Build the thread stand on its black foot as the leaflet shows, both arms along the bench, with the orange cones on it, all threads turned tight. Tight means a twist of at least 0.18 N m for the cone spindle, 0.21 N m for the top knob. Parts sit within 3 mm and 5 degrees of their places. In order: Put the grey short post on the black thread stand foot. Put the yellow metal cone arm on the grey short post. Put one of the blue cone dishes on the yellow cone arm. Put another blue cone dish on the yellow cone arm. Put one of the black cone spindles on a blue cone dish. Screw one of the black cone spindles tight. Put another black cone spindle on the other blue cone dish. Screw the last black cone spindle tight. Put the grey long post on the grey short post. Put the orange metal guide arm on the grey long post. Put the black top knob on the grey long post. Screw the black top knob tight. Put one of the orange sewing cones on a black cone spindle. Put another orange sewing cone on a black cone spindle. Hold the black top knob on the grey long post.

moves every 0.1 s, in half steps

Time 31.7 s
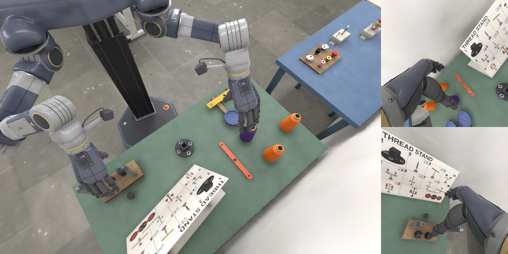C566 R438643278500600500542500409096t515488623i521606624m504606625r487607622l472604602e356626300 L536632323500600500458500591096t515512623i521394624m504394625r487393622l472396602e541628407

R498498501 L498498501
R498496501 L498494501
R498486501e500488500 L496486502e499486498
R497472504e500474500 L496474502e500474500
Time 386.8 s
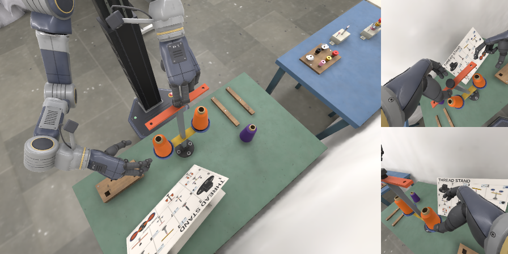C566 R459638292550569552573498432080t515499624i523594626m506594626r490540566l479539560e384638346 L491601323494600498461500592038t515480624i524426625m506426625r490460566l478461560e537554407

L503498489506504490500
L503498496
hold
L500498504500500500500
hold
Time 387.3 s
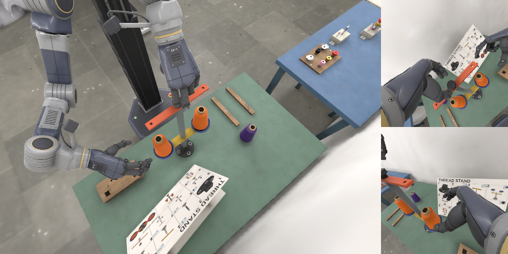C566 R459638292550569552573498432080t515499624i523594626m506594626r490540566l479539560e384638346 L492601321499600501463498593038t515480624i524426625m506426625r490460566l478461560e535554405

hold
L499504503
L502508504
L503516505
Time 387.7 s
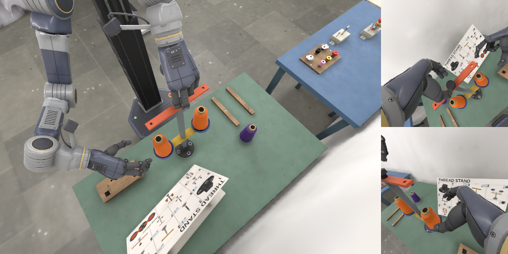C566 R459638292550569552573498432080t515499624i523594626m506594626r490540566l479539560e384638346 L491602321499600501463498593038t515480624i524426625m506426625r490460566l478461560e535554405

L501524506
L501526506499500498500e501506497
L501526506t500497500i500503500m500503500e501506497
L500520504t500489500i500512500m500512500e501508497
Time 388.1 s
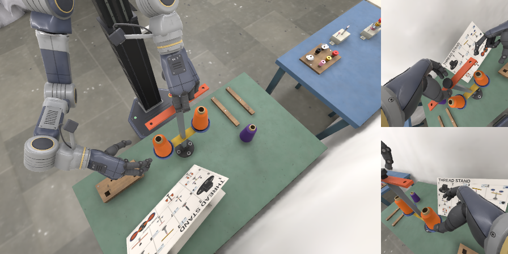C566 R459638292550569552573498432080t515499624i523594626m506594626r490540566l479539560e384637346 L492608321500600501463499593037t515480624i524427625m506427625r490460566l478461560e535556405

L500512504t500489500m500512500
L500504504t500498500i500501500m500501500
Lt502484496i499504498m499504497r500500498l500499499
Lt503470489i498511496m499511494r500500497l501500497
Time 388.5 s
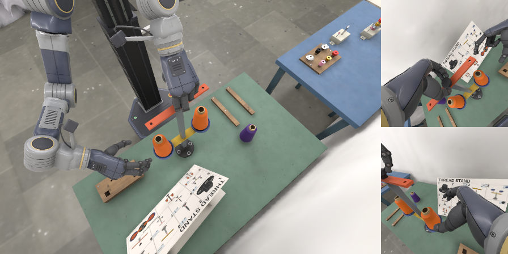C566 R459638292550569552573498432080t515499624i523594626m506594626r490540566l479539560e384637346 L492609321500600501463499593025t515474624i524433625m506433625r490460565l478461559e536557405

Lt504464484i498518493m499517492l501499497
Lt504466485r500500497
L502500504500502500500t504465485i497521493m500519492r500500497l501500498
Ll500500498
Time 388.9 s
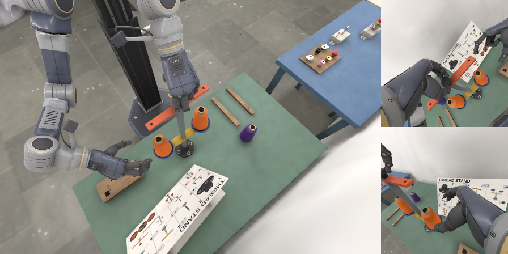C566 R459638292550569552573498432080t515499624i523594626m506594626r490540566l479539560e384637346 L492609321500600501463499593022t515471624i525434625m506434625r490460561l479460556e536557405

Li496520493r500500497l500500498
L499500503
Lt505464484r500499497l500499498
hold
hold
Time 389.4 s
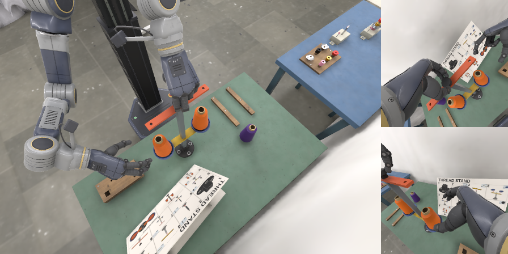C566 R459638292550569552573498432080t515499624i523594626m506594626r490540566l479539560e384637346 L492609321500600501463499593022t515471624i524434625m507434625r491459558l479459553e536557405

L500500504500512500500r499499498l500499498
L500500504500522500500
L502500504500526500500
L502500504500526500500
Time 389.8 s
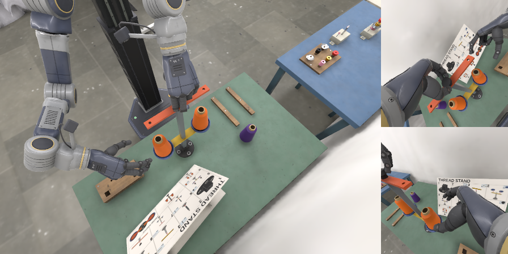C566 R459638292550569552573498432080t515499624i523594626m506594626r490540566l479539560e384637346 L492609321500600501476499597022t517472624i523434625m507435624r490458556l478458551e538559406

L501500502498526501500
L499500503498526501500t500464483m499516493r500499500e513512511
L500500504500526500500
L499500503500524500500
